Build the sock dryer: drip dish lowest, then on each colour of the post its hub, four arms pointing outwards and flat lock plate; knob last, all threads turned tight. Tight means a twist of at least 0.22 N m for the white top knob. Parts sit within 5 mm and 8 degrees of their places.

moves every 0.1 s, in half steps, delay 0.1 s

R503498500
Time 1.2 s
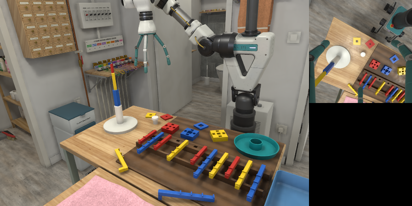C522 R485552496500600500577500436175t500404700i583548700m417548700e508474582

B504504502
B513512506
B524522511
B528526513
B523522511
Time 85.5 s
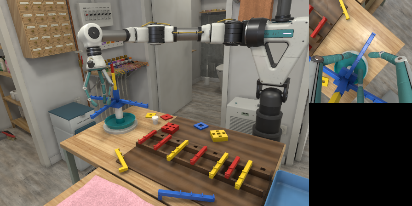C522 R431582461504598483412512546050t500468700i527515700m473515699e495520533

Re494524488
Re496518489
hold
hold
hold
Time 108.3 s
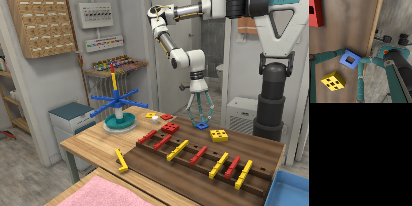C522 R543616467511598481585500552028t500449699i503503699m496503699e500500547

R503436500
R500400500
R486378502500502500500
R458372508500506500500
R425380512500512500500
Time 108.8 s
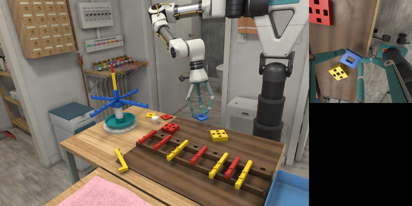C522 R542602467511598481586501552028t500449699i503504699m496503699e502496555

R396388515500516500500
R380396517500518500500
R374398518500518500500
R373400520500522500500
R374398518500526500500
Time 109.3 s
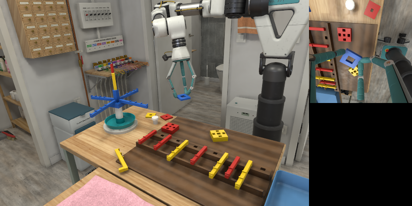C522 R520578470509598480591500542028t500449699i503504699m496503699e509493571

R374398518502532501500
R374398518502536501500
R374398518502540501500
R374400521502546501500
R376398519500550500500
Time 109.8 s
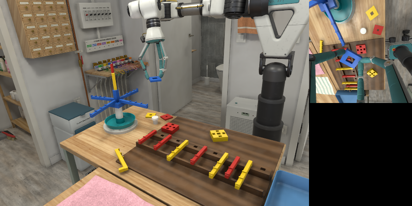C522 R492557474504598479598500520028t500449699i503504699m496503699e511492575

R376400519502556501500
R377400518500556503500e485474468
R381404516500556503500e482468461
R395416514500552503500e484466465
R416438513502546501500
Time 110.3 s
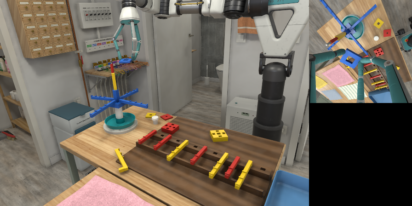C522 R461534478496598479597499477028t500449699i503504699m496503699e507486567

R441470510502540501500
R468504505502532501500
R486520502500522503500
hold
hold
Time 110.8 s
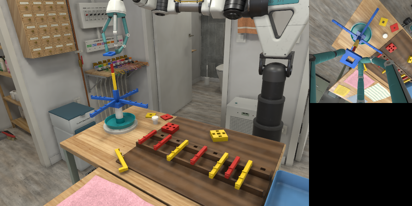C522 R450532479490598481588500453028t500449699i503504699m496503699e506484564

hold
hold
hold
R506500502494500501500
R505504504492500501500
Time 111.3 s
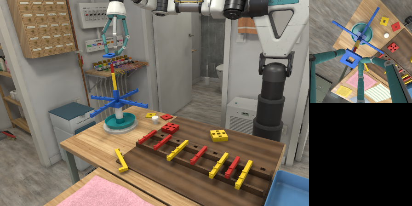C522 R450532479490598481588500453028t500449699i503504699m496503699e506484565

R505508507489500501500
R502512507490500503500
R502522504493500502500
R503530502496500502500
R504538501
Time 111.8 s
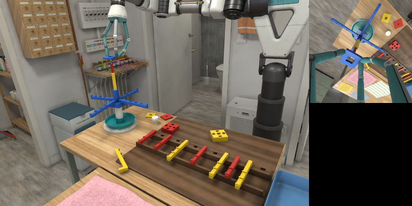C522 R450536480488596475588498453028t500449699i503504699m496503699e508487569

R504542501
R504552501
R504560501
R504564501
R503560500
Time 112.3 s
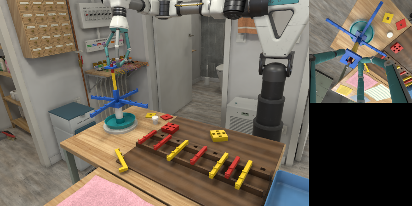C522 R450546480488596475588498453028t500449699i503504699m496503699e509489571

R503562500
R504566498
R504572501
R504572501
R504566501
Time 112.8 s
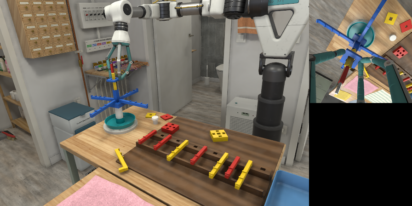C522 R450561480488596475588498453028t500449699i503504699m496503699e509491572

R504556501
R504550501
R504548501
R503548500
R504550501
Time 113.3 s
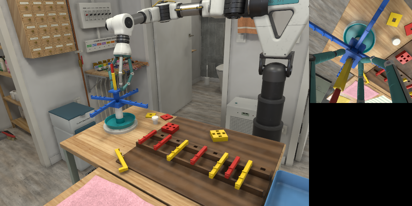C522 R450574480488596475588498453028t500449699i503504699m496503699e509493572

R504544501
R504534501
hold
R504506501
hold
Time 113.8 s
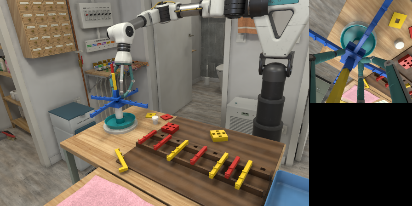C522 R450582480488596474588498453028t500449699i503504699m496503699e509494571

hold
hold
hold
Rt500484500i509503500m491504500
Rt500482499
R503498500t500482499i509503500
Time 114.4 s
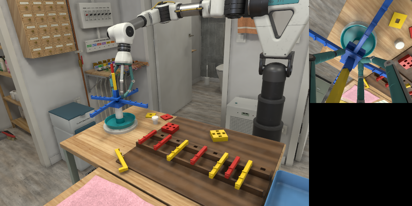C522 R450582480488596474588498453029t500448699i503504699m495503699e509494571

Rt500485499i511505501m489506501
Rt500493501m494503501
hold
Rt500496501
Rt500495501
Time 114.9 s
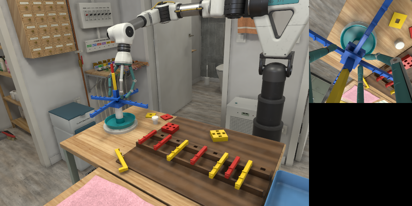C522 R450582480488596474588498453064t500425699i517510699m482510700e508494571

Rt500494501
Rt500496500
hold
hold
R508480503t500499500
R511466511
